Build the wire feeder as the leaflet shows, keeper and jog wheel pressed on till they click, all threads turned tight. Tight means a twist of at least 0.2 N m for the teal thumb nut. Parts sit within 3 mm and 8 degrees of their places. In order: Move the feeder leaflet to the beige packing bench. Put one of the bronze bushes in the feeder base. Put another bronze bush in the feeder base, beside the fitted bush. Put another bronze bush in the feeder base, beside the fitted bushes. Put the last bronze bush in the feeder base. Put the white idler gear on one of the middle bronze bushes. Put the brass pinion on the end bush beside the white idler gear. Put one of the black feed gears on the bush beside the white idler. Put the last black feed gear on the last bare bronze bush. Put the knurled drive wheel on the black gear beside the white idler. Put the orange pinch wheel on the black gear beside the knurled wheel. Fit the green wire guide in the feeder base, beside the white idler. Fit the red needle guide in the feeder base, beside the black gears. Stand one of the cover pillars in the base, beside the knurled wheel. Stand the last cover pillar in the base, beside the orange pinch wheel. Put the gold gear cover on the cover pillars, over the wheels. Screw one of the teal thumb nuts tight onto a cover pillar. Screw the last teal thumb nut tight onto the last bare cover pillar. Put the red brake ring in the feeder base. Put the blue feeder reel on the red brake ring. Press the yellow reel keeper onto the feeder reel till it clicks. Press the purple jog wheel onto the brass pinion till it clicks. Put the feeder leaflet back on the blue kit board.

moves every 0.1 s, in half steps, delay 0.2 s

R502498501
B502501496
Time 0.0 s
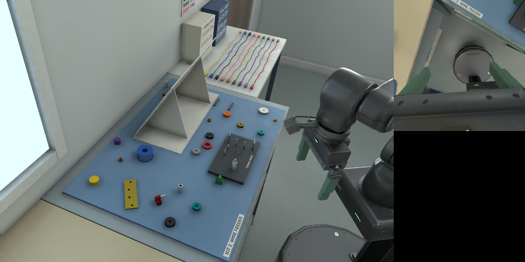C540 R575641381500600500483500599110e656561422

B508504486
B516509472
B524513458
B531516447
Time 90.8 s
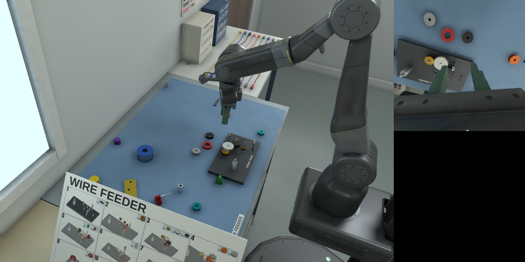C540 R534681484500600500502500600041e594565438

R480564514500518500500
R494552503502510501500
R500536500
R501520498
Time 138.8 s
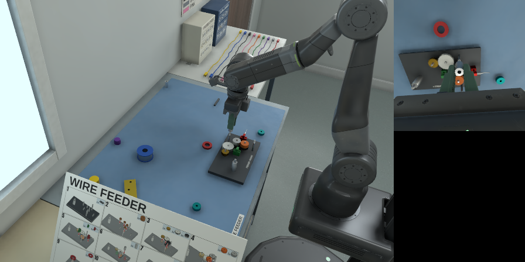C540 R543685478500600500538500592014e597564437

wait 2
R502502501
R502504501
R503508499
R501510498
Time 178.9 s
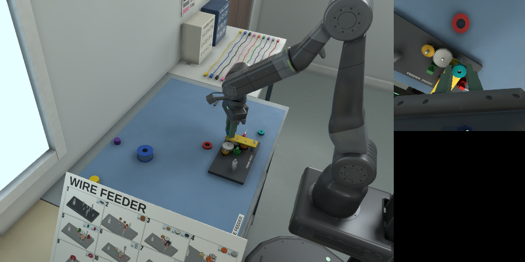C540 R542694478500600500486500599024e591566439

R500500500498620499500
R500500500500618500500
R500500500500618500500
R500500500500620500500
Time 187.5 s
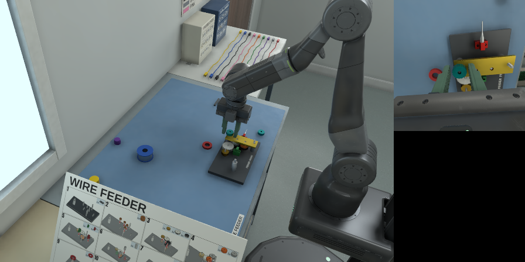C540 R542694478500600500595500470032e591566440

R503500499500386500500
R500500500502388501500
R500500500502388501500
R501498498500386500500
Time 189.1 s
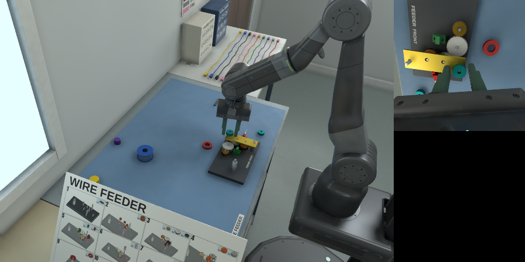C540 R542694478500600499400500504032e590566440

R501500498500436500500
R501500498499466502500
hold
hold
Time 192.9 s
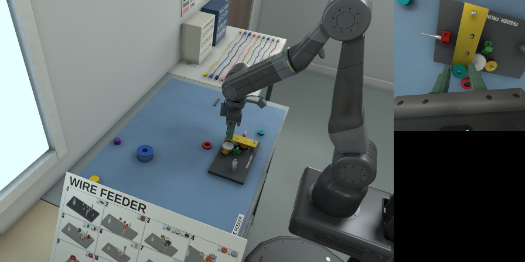C540 R542694478500600500491500400032e590566440

R501498498502398501500
R501500498502388501500
R501500498500386500500
R500500500500386500500
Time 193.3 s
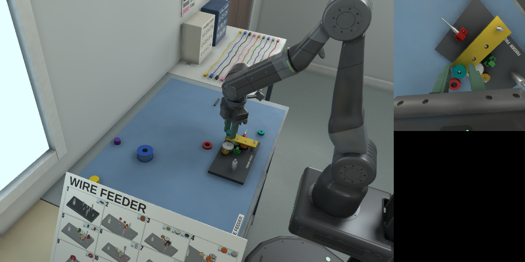C540 R542694478499600500549500413032e591566440

R502498501500388500500
R503498499502388501500
R501498498502386501500
R501500498500386500500
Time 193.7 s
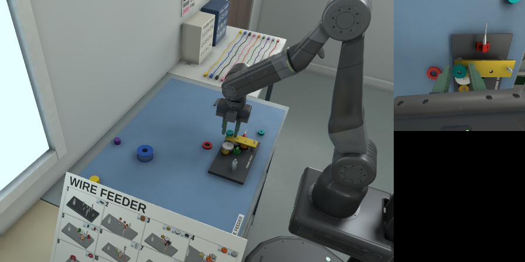C540 R542694478500600499598500479032e590566440

R500500500500386500500
R502500501500386500500
R503498499502386501500
R501498498502388501500
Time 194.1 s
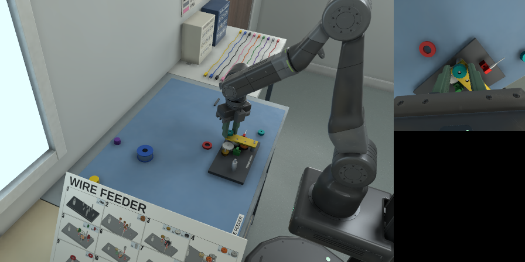C540 R542694478500600499573501568032e590566440

R501498498500388500500
R500500500500386500500
R502500501502386501500
R503500499502386501500
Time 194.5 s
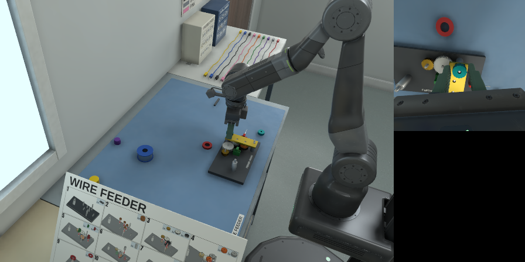C540 R542694478500600499508501600032e590566440

R501498498500386500500
R501498498500386500500
R503500499502388501500
R503500499502388501500
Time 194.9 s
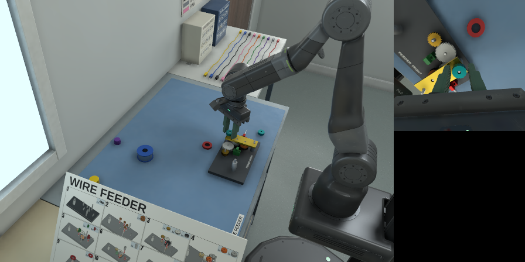C540 R542694478500600499430501572032e590566440

R501498498502386501500
R500498500500386500500
R500500500500390500488
R500500500502410501500
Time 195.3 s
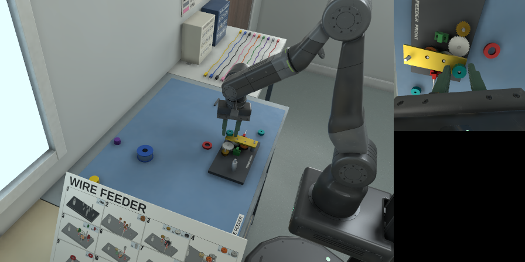C540 R542694478500600500400500495032e590566440

R503498499502436501500
R503498499500466500500
hold
hold
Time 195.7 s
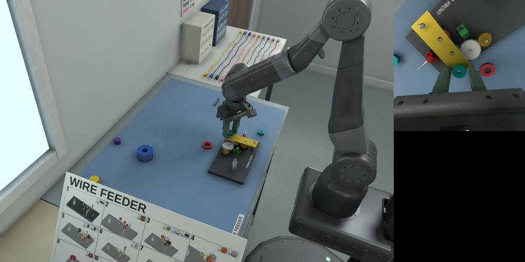C540 R542694478500600500420500440028e590566440

hold
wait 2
R501500498500524500500
R501500498500550500500
R501500498500578500500
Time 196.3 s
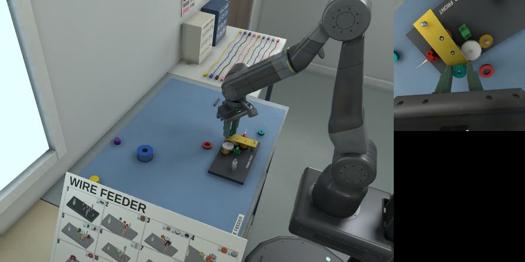C540 R542694478500600500421500439025e590566440

R501500498500600500500
R501500498500612500500
R501500498499614502500
R501500498497614501500
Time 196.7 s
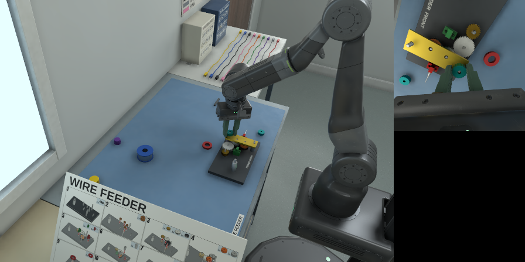C540 R542694478500600500401500489025e590566440

R501500498498614499500
R501500498498612499500
R501500498500612500500
R501500498498614499500
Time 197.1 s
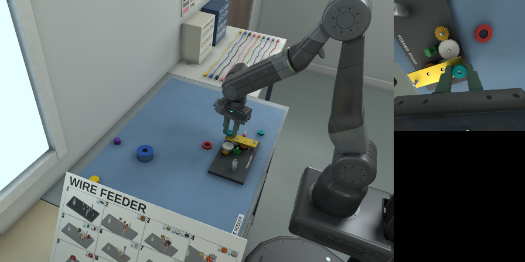C540 R542694478500600499426500567025e590566440

R501500498498614499500
R501500498498614499500
R501500498498614499500
R501500498498614499500
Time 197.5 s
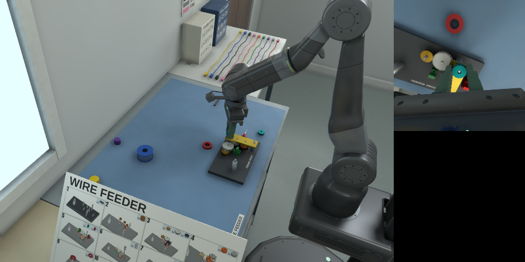C540 R542694478500600500501500600025e590566440

R501500498500612500500
R500500500500612500500
R500500500499614502500
R500500500499614502500
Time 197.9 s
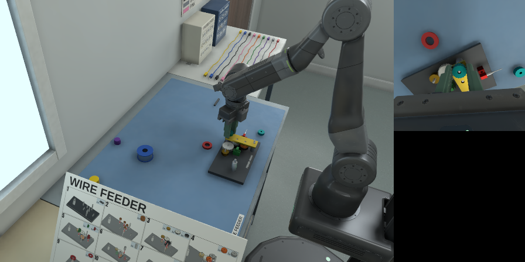C540 R542694478500600500576500565025e590566440

R501500498500614500500
R501500498500614500500
R501500498500614500500
R501500498497612501500
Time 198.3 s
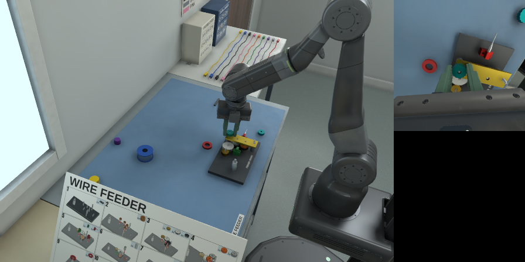C540 R542694478500600500599500486025e590566440

R501500498497612501500
R501500498500614500500
R503500499500610500510
R501500498498590499507
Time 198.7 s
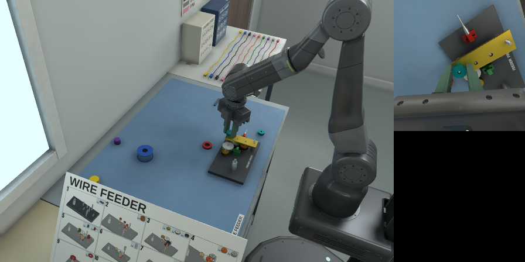C540 R542694478499600500546500411025e590566440

R501500498498560499500
R501500498500512500500
R501500498500464500500
R502500501500424500500
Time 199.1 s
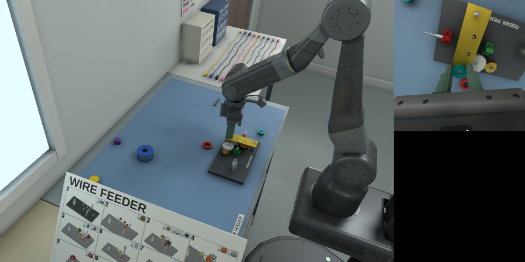C540 R542694478500600499493499400031e590566440

R502498501502398501500
R500498500502388501500
R501498498500386500500
R501500498500386500500
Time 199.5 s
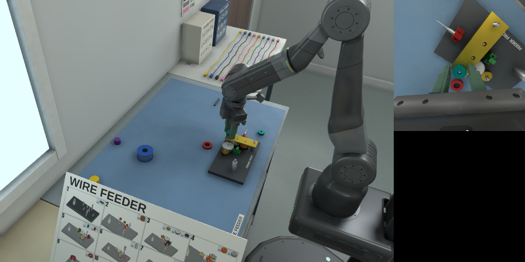C540 R542695478500600500540500408032e590566440

R503500499500386500500
R503500499500386500500
R500498500500386500500
R500498500502386501500
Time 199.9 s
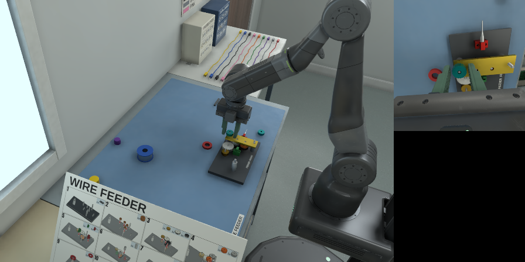C540 R542695478500600500598500480032e590566440

R501500498502386501500
R503500499500388500500
R501498498500388500500
R500498500500386500500
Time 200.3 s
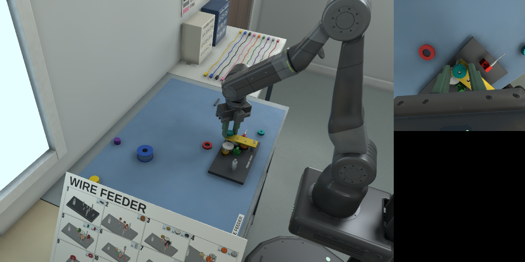C540 R542695478500600500585500552032e590566440

R503498499500386500500
R503500499500386500500
R503500499502386501500
R500500500502386501500
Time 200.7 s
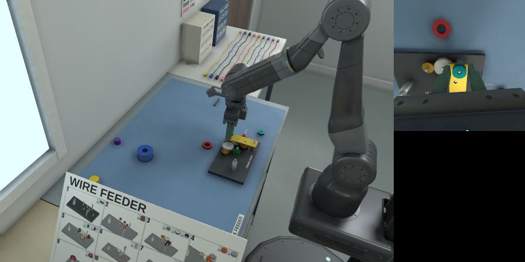C540 R542695478500600499518501598032e590566440

R500498500502386501500
R501498498500388500500
R503498499500388500500
R501500498500386500500
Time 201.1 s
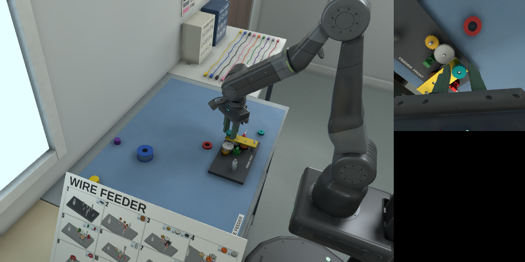C540 R542695478500600500429500571032e590566440

R501500498502386501500
R501500498502386501500
R502498501500390500488
R502498501500410500500
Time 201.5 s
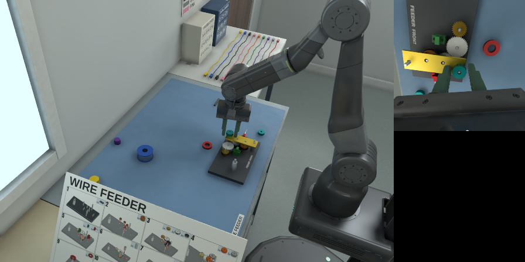C540 R542695478500600500400500505032e590566440

R501498498499440502500
R501500498499490502500
R502500501500536500500
R500500500500574500500
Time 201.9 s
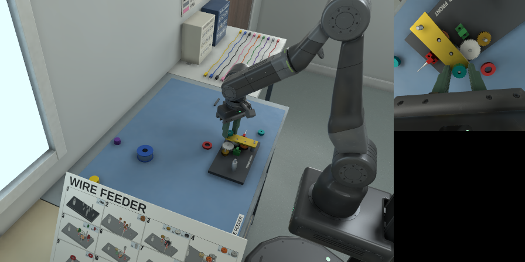C540 R542695478500600499418500443031e590566440

R500500500500598500500
R502500501500608500500
R502500501498608499500
R502500501498608499500
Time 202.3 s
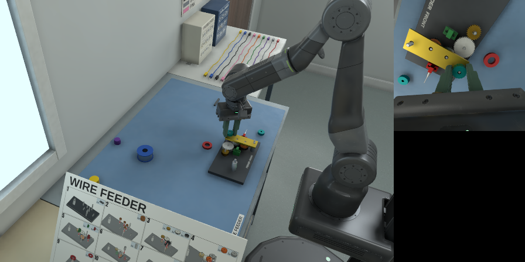C540 R542695478500600499401500486024e590566440

R502500501498610499500
R502500501499610497500
R503500499499608497500
R503500499498608499500
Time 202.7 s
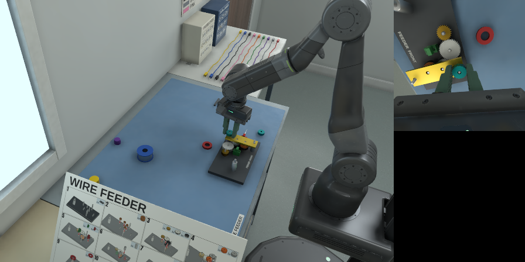C540 R542695478499600499422500563024e590566440

R503500499498610499500
R503500499498610499500
R503500499498608499490
R503500499498608499500
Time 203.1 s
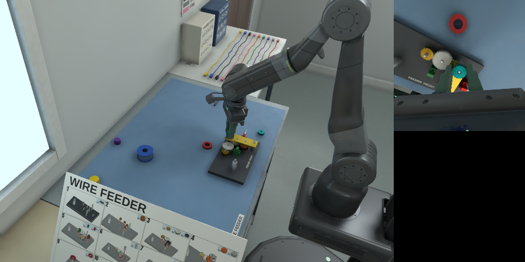C540 R542695478500600500492500600024e590566440

R503500499498602499500
R503500499498564499500
R503500499500524500500
hold
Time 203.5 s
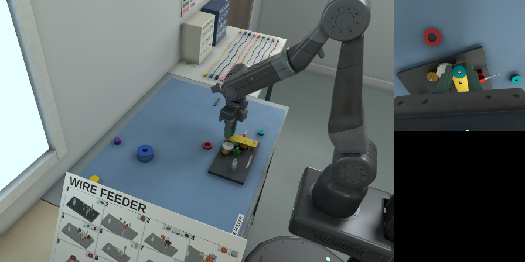C540 R542695478500600500565500576024e590566440

hold
hold
hold
R501500498499526502500
R501500498499552502500
